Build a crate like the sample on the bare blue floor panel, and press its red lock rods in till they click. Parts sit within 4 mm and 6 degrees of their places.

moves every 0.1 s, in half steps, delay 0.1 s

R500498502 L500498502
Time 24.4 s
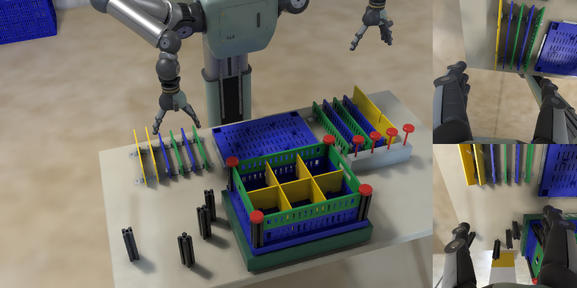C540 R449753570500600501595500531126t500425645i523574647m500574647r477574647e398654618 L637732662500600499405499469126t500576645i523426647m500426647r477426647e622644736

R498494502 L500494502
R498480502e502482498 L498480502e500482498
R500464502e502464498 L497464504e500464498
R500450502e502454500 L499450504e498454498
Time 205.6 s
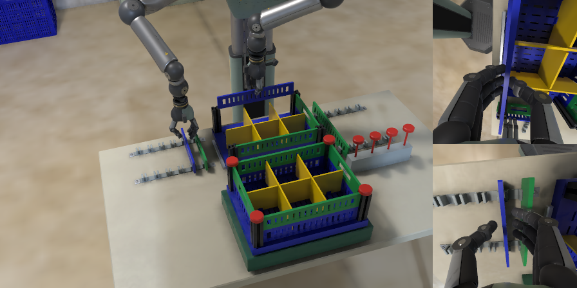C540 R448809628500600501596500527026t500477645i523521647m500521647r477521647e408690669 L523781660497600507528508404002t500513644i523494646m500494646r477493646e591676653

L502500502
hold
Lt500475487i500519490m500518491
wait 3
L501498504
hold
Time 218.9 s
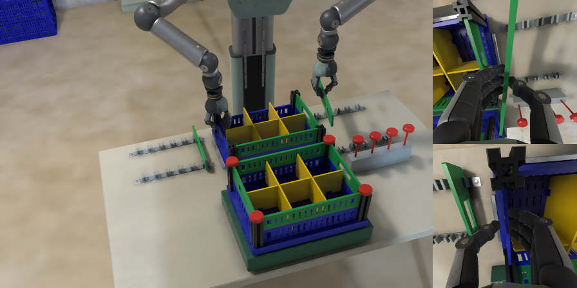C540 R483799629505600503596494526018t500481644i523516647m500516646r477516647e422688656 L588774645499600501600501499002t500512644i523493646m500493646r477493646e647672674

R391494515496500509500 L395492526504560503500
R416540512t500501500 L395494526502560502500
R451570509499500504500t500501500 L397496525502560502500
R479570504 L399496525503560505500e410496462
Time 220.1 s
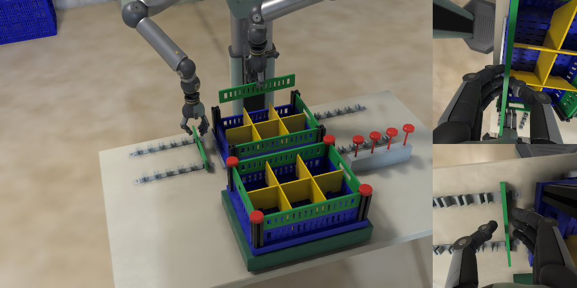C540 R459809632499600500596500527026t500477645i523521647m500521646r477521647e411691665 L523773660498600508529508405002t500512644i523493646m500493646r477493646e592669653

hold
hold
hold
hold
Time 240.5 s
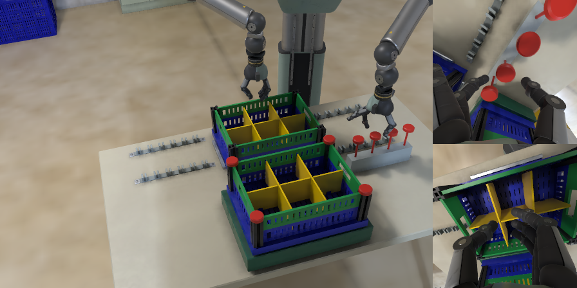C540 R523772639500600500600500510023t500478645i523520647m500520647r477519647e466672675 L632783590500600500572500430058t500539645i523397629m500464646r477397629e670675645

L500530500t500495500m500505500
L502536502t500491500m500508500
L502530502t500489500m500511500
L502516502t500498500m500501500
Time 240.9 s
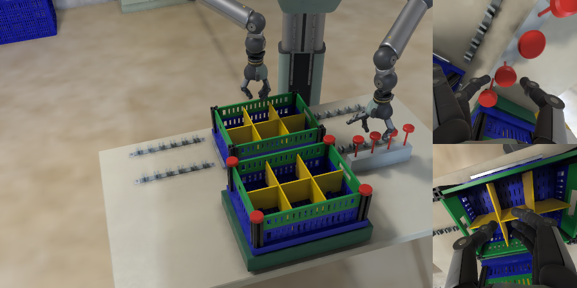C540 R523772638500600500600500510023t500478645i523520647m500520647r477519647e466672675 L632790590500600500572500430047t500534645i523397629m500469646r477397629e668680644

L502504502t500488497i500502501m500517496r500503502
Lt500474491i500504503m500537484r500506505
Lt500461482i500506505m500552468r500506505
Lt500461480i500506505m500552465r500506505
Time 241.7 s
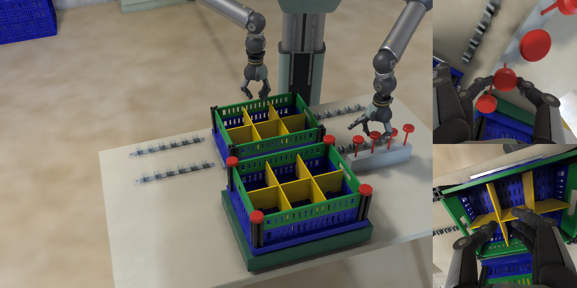C540 R523772639500600500600500510023t500478645i523520647m500520647r477519647e466672675 L632791590500600500572500430033t500526644i523406636m500476645r477407637e668680644

L502474502i500505503r500507504
L501450504i500507504r500507504
L502434502i500507504r500507504e507462504
L502426502r500506503e503456505
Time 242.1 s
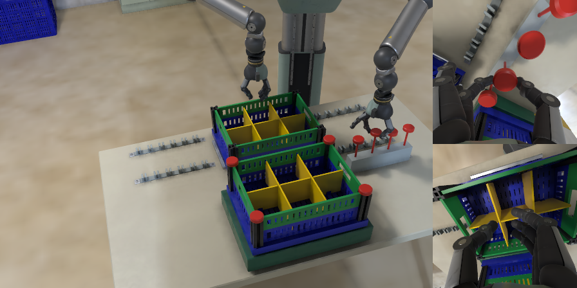C540 R523772638500600501600500510023t500478645i523520647m500520647r477519647e466672675 L632786590500600500572500430033t500526644i523414641m500476645r477416642e669677645

L500420502i500504502e503454507
L499412504500498500500e502452509
L491396506500496500500e500446510
L479388514500490500500i500502501r500501500e492442511
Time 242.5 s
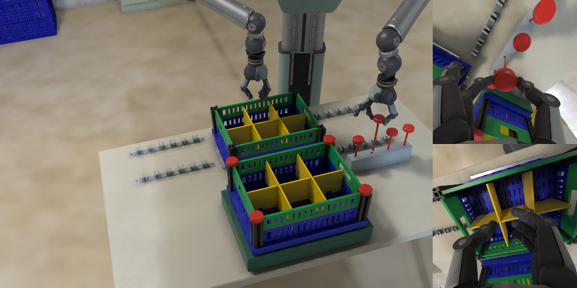C540 R523772639500600500600500510023t500478645i523520647m500520647r477519647e466672675 L632769590500600500572500431033t500526644i523420644m500476645r477421645e672666647

L453396523500480500500e476444507
L426416534500472500500e460446504
L404444544500464500500e445458497
L393470548500458500500e433474491
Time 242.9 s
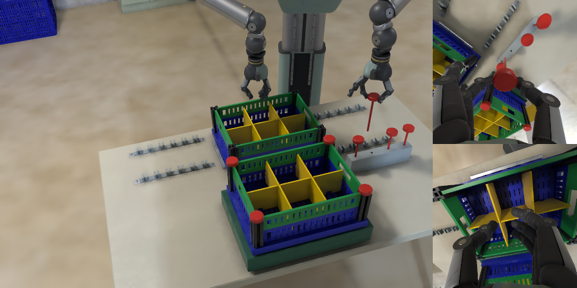C540 R523772639500600500600500510023t500478645i523520647m500520647r477519647e466672675 L622747594499600499581500441033t500526644i523421645m500476645r477422645e669653649

L388490549500454500500e427486490
L390498550500456500500e424490491
L399506547500460500500e429502490
L415514538500466502500e439516488
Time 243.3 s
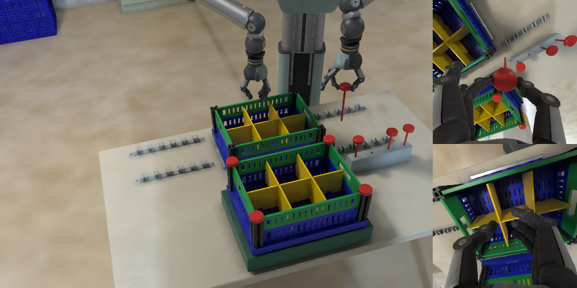C540 R523772638500600501600500510023t500478645i523520647m500520647r477519647e466671675 L594743606500600500596500473033t500526644i523421645m500476645r477422645e651648648

L446526526500476502500
L473530515500486502500
L493520507
hold
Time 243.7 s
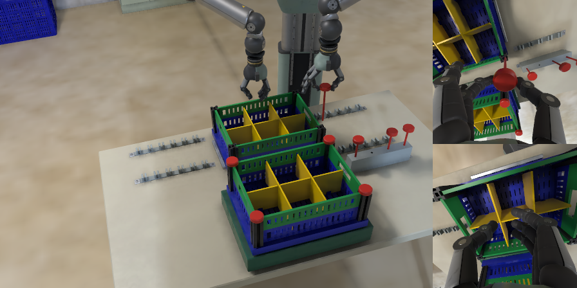C540 R522772639500600500600500510023t500478645i523520647m500520647r477519647e466672675 L583749611500600500599500489033t500526644i523421645m500476645r477422645e645653646

hold
hold
hold
hold
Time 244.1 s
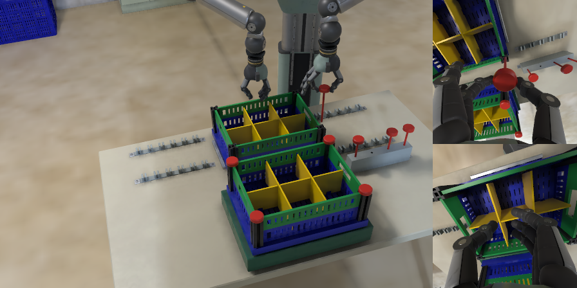C540 R523772639500600500600500510023t500478645i523520647m500520647r477519647e466672675 L583749611500600500599500489033t500526644i523421645m500476645r477422645e646653646

hold
L504498501
hold
L504498503
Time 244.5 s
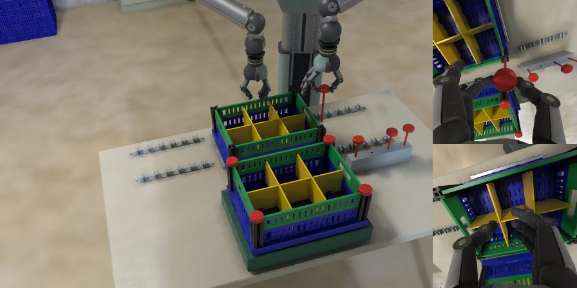C540 R523772639500600500600500510023t500478645i523520647m500520647r477519647e466672675 L583749611500600500599500489033t500526644i523421645m500476645r477422645e646653646

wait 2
L502500500
L500502498
L499504496
L499504494502500500500
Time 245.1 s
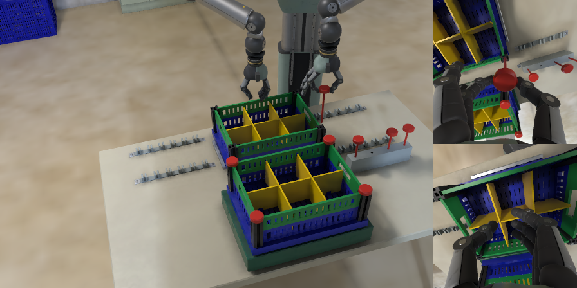C540 R523772639500600500600500510023t500478645i523520647m500520647r477519647e466672675 L583750610500600500599500489033t500526644i523421645m500476645r477422645e645653645

L499506494
L499506496
L500506498
L502508500500500500500
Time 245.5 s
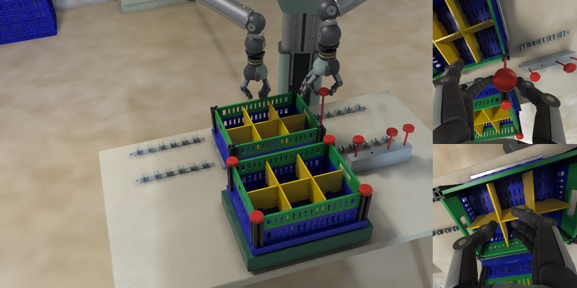C540 R523772639500600500600500510023t500478645i523520647m500520647r477519647e466672675 L583751608499600501599501489033t500526644i523421645m500476645r477422645e643654645

L502510502
L502510502
L502508502
L502508502
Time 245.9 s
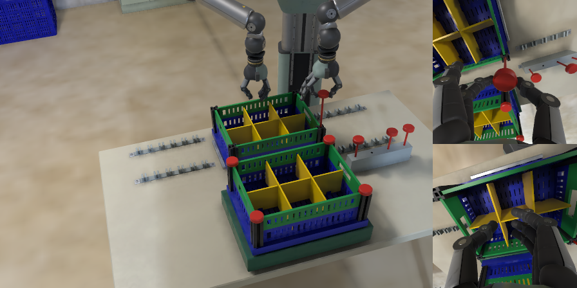C540 R523772639500600500600500510023t500478645i523520647m500520647r477519647e466672675 L583754608500600501599500489033t500526644i523421645m500476645r477422645e643656645

L504506503
hold
hold
hold
L502520502
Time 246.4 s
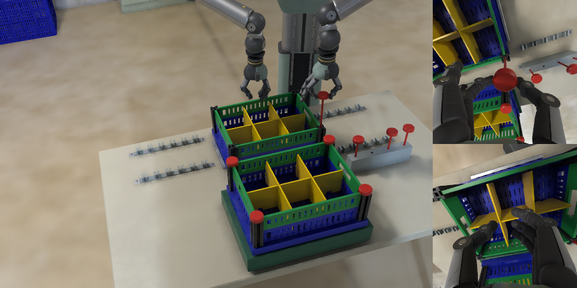C540 R523772639500600500600500510023t500478645i523520647m500520647r477519647e466672675 L583755608500600501599501489033t500526644i523421645m500476645r477422645e643657644

L502546502
L502566502
L502574502
L502578502e481546492
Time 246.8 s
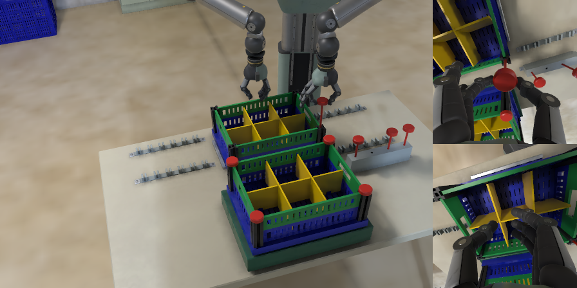C540 R523772639500600500600500510023t500478645i523520647m500520647r477519647e466672675 L582766608500600501599500489033t500526644i523421645m500476645r477422645e641665642

L502576502500502500500
L502570502
L503562505
L501546504
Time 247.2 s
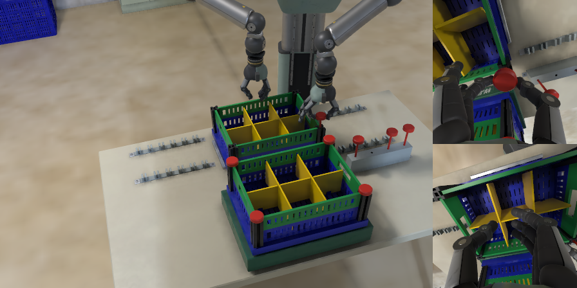C540 R523772639500600500600500510023t500478645i523520647m500520647r477519647e466672675 L583781608500600502599500488033t500526644i523421645m500476645r477422645e639672641

L502530502
L502512502
hold
L502498502
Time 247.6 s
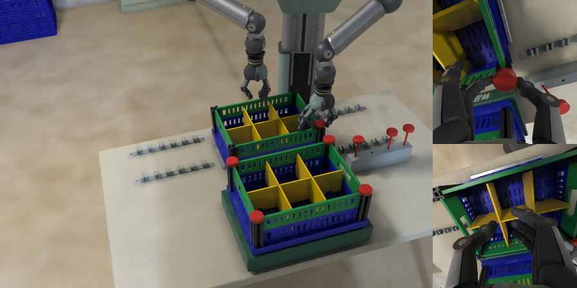C540 R523772639500600500600500510023t500478645i523520647m500520647r477519647e466672675 L583788608500600501599500488033t500526644i523421645m500476645r477422645e638677641

hold
Lt500470487m500544475
Lt500489497m500517495
L502496502t500501500m500500501
L502494502
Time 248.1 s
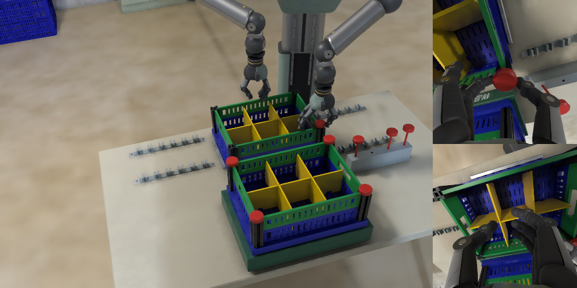C540 R523772639500600500600500510023t500478645i523520647m500520647r477519647e466672675 L583788608500600501599500488035t500527644i523421645m500475646r477422645e638677641

Lm500500499
L502496502t500500499m500500499
L502492502t500502499i500498499m500498499r500498499
L497474504t500507500i500491495m500493500r500491495
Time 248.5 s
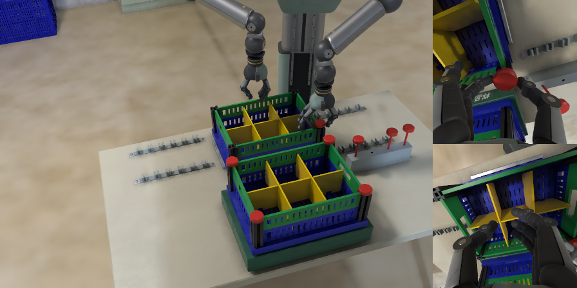C540 R523772639500600500600500510023t500478645i523520647m500520647r477519647e466672675 L582788608500600501599500488039t500529644i523421645m500473646r477422645e638677641

L491458506t500511500i500486492m500490500r500486493
L467468510t500510501i500482489r500482489
L449490512498500500500t500505501i500487491m500495501r500486491e452498505
L457514510t500501501i500490492r500489492
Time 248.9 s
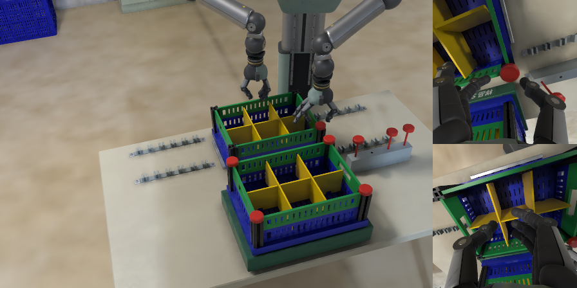C540 R523772639500600500600500510023t500478645i523520647m500520647r477519647e466672675 L579782609500600501599500488055t500538644i523408638m500465646r477409638e636674641

L481528504i500494495
L497534504t500499500r500496497
L504528503i500498498
L505530503499500504500
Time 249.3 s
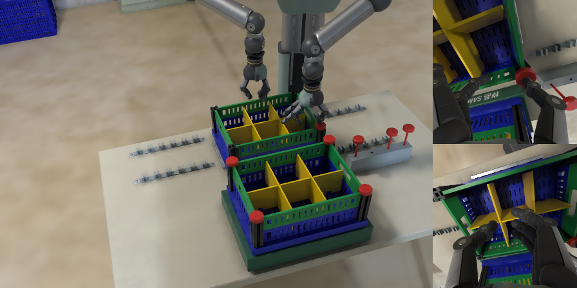C540 R522772639500600500600500510023t500478645i523520647m500520647r477519647e466672675 L572785610501600500599499489060t500540645i523398630m500463647r477398630e629676642

L504526503r500499499
L504514503t500498502
L504498503
L504486503
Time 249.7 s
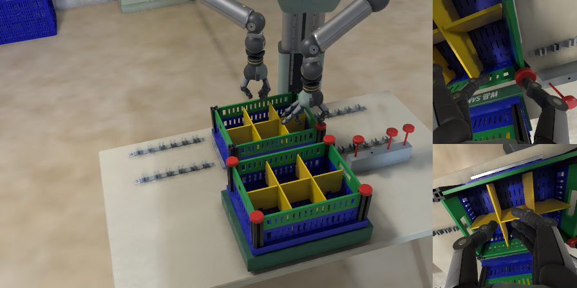C540 R522772639500600500600500510023t500478645i523520647m500520647r477519647e466672675 L573786610503600500599497489059t500540644i523398629m500463647r477399630e628677642

L504478503
L503480505t500499500
Lt500500499
hold
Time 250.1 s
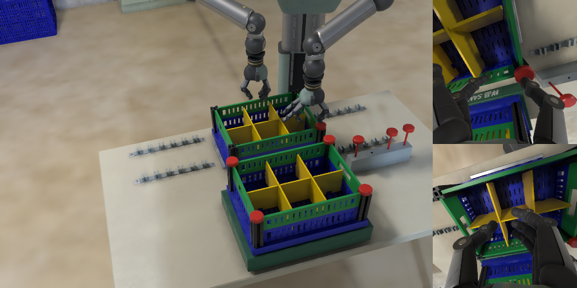C540 R523772638500600501600500510023t500478645i523520647m500520647r477519647e466672675 L573783610500600500599500489057t500538646i523398629m500463647r477399630e631675642

L502498500500500500500t500501500
L506496499t500501500
L521484498500504500500
L542470496500510500500
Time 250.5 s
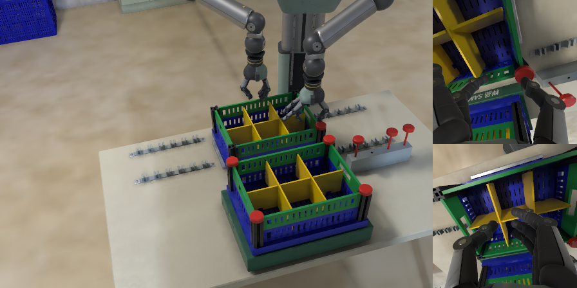C540 R522772639500600500600500510023t500478645i523520647m500520647r477519647e466672675 L573782610500600500599500489058t500538645i523398629m500463647r477399630e631675642

L577474491500520500500e555466499
L609484485502528500500
L624494480502532500500
L627498478502532502500
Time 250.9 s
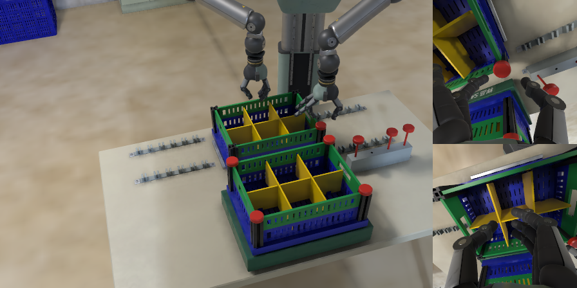C540 R523772639500600500600500510023t500478645i523520647m500520647r477519647e466672675 L588778607500600500597500475058t500538645i523398629m500463647r477399630e644668642

L624498480502532500500e589500512
L624498480500532500500e593510516
L626500480500534500500e586514519
L624500480500534500500e577520521
